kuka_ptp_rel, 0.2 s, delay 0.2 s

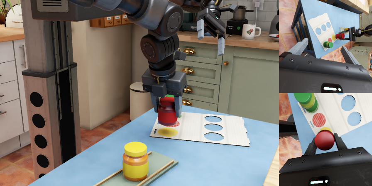R joints 79 46 -107 114 -51 -10 68, 439 -216 79, 3 34 -94, 99 -10 0, 54. L joints 62 42 -62 114 -61 -5 123, 503 94 224, 16 -71 -69, -53 -65 55, 110. Torso joints 806. Base. Camera 655 -999 396, -34 89 -31, 93 36 1

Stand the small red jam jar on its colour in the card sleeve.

R: PTP_REL {A1 -1.03, A2 -2.71, A3 0.04, A4 -0.73, A5 0.16, A6 -1.52, A7 1.52}
R: GRIP(42.4)
L: PTP_REL {A1 0.06, A2 -0.09, A3 -0.03, A4 0.10, A5 -0.06, A6 -0.13, A7 0.15}
